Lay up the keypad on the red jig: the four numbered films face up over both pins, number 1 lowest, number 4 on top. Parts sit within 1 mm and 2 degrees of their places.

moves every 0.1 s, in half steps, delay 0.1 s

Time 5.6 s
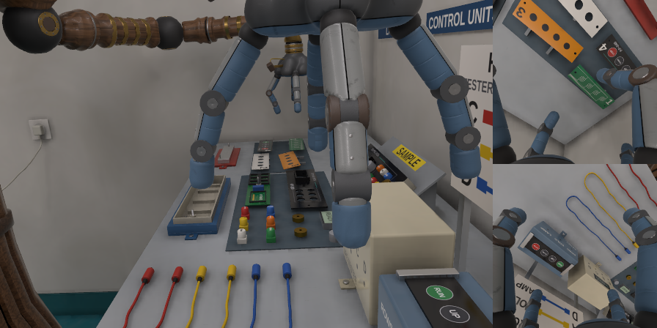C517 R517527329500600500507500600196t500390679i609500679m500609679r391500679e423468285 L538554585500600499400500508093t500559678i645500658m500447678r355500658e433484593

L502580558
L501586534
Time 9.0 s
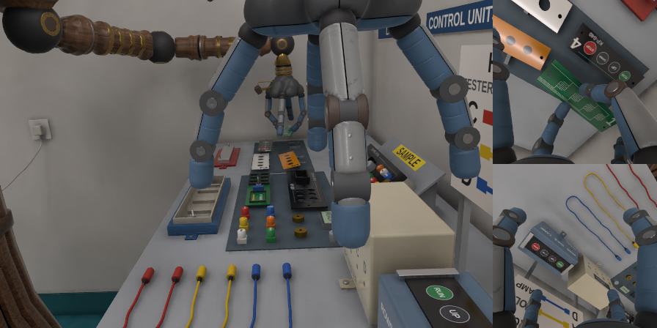C517 R517527329500600500507500600196t500390679i609500679m500609679r391500679e423468285 L529570595501600501404500528031t500524680i639500664m500474680r365500667e425495597

L447496490500580502500e459494519
L453498489500582500500e465492517
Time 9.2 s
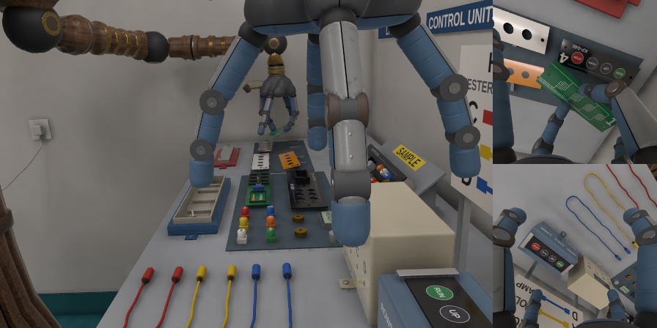C517 R517527329500600500507500600196t500390679i609500679m500609679r391500679e423468285 L522569594500600500417500556031t500524680i639500664m500474680r364500666e419494600

L457498489498582500500e473498512
L457498489498582502500e473500510
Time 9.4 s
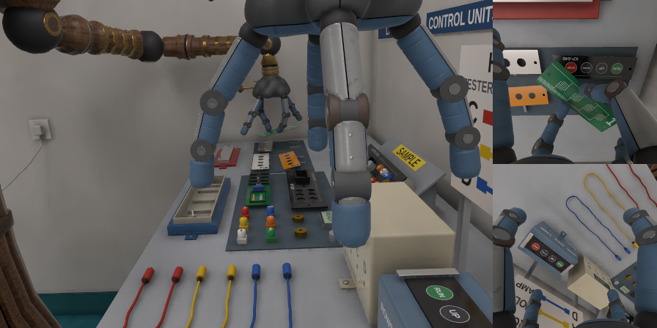C517 R517527329500600500507500600196t500390679i609500679m500609679r391500679e423468285 L518569593501600500439500579031t500524680i639500664m500474680r363500665e414493602

L459500491500582502500e475494510
L461498493500582500500e475492510
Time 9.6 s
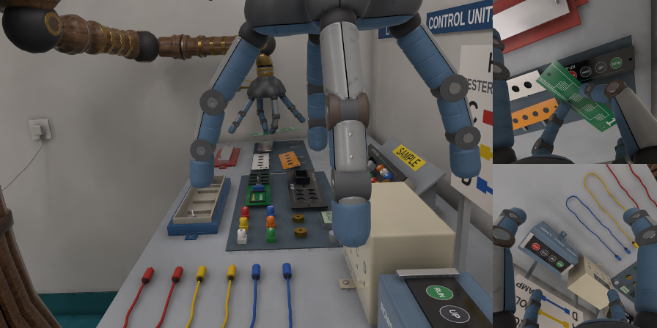C517 R517527329500600500507500600196t500390679i609500679m500609679r391500679e423468285 L513569592500600500468500595031t500524680i639500664m500474680r363500665e410493604

L461496491500580500500e477498508
L463496491500580500500e475496508
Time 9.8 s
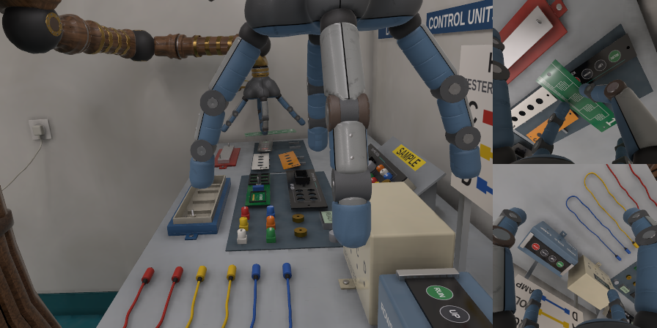C517 R517527329500600500507500600196t500390679i609500679m500609679r391500679e423468285 L509569592500600500499500600031t500524680i639500664m500474680r363500665e406492605

L461498493500580502500e477492508
L461498493500582502500e475490508
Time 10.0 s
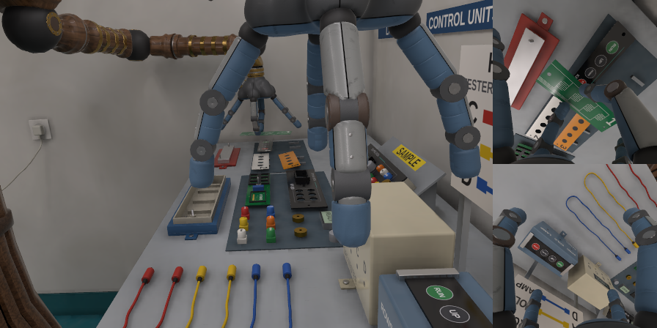C517 R517527329500600500507500600196t500390679i609500679m500609679r391500679e423468285 L505569591500600500530500595031t500524680i639500664m500474680r363500665e402491606

L461498491498582500500e471492508
L459498489498580500500
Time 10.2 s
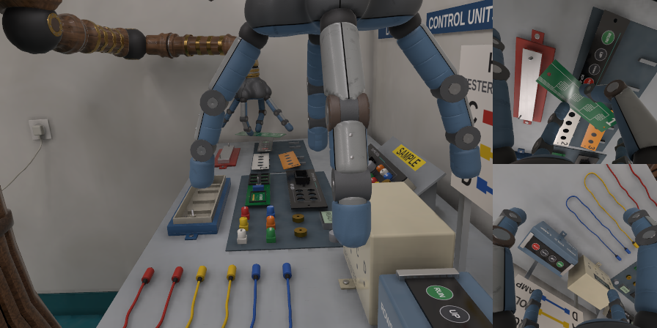C517 R517527329500600500507500600196t500390679i609500679m500609679r391500679e423469285 L501569590500600500559500581031t500524680i639500664m500474680r363500665e399490608

L455496491500580500500
L451498490500582500500e464492507
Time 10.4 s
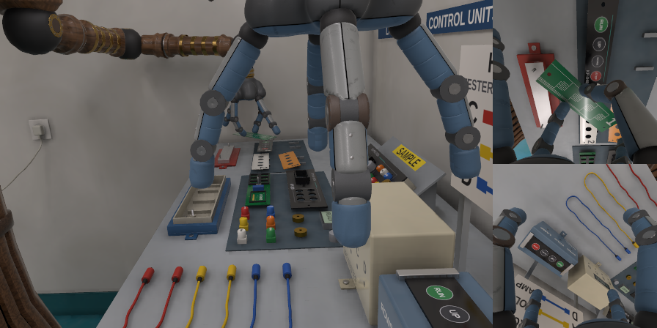C517 R517527329500600500507500600196t500390679i609500679m500609679r391500679e423469285 L496569589500600500581500559031t500524680i639500664m500473680r363500665e395490609

L443500488500580502500e460488507
L439502487500572502500e452492508
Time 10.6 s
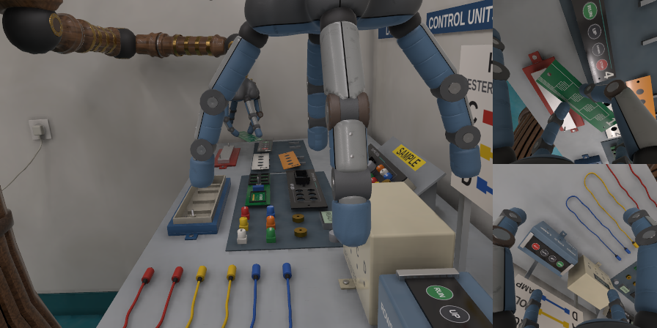C517 R517527329500600500507500600196t500390679i609500679m500609679r391500679e423469285 L491569588500600500595500530031t500524680i639500664m500473680r363500665e390489609

L439512487498552500500e450502506
L443522488500532500500
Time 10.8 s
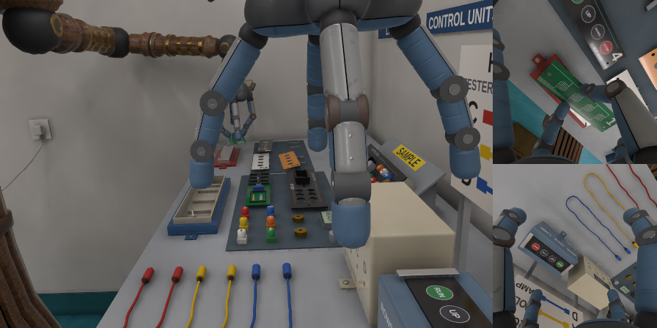C517 R517527329500600500507500600196t500390679i609500679m500609679r391500679e423469285 L484570586500600500600500505031t500524680i639500664m500473680r363500665e384488610

L459528491500514500500
L477526494
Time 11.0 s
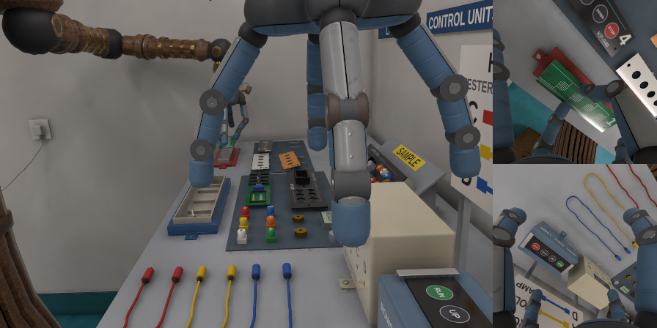C517 R517527329500600500507500600196t500390679i609500679m500609679r391500679e423469285 L478573585500600501600500495031t500524680i639500664m500473680r363500665e378488611

L490516497
hold
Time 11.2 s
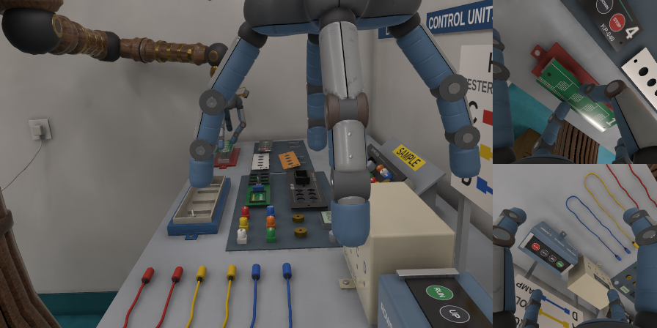C517 R517527329500600500508500600196t500390679i609500679m500609679r391500679e423469285 L476576585500600500600500495031t500524680i639500664m500473680r363500665e376490611

hold
hold
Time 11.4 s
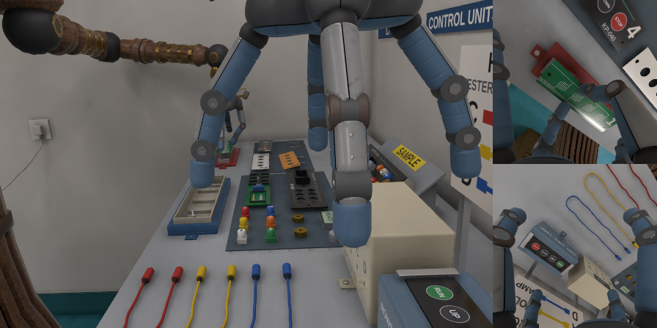C517 R517527329500600500507500600196t500390679i609500679m500609679r391500679e423469285 L476576585500600500600500495031t500524680i639500664m500474680r363500665e376491611

L500498498
L500500498
L500504498
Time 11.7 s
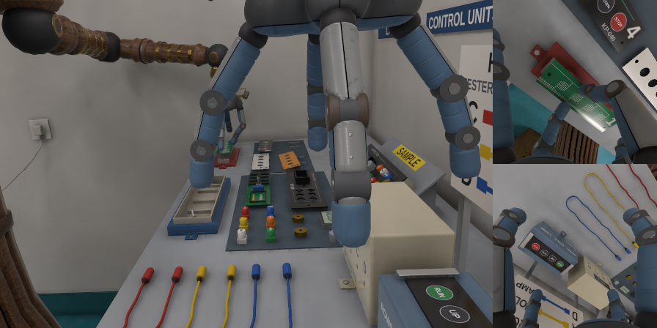C517 R517527329500600500507500600196t500390679i609500679m500609679r391500679e423469285 L476576585500600500600500495031t500524680i639500664m500473680r363500665e376491611

L500506498
L498506498
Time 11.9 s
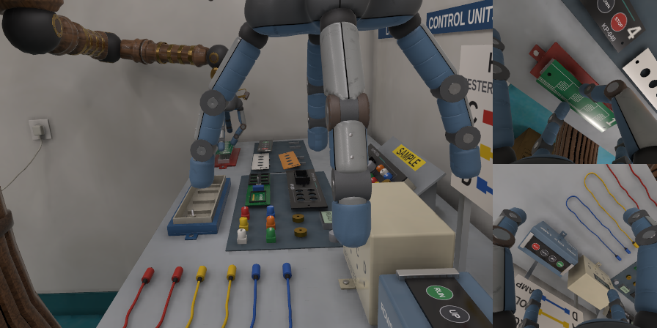C517 R517527329500600500507500600196t500390679i609500679m500609679r391500679e423469285 L477577585500600500600500495031t500524680i639500664m500473680r363500665e376491611

L498506498
L498508498
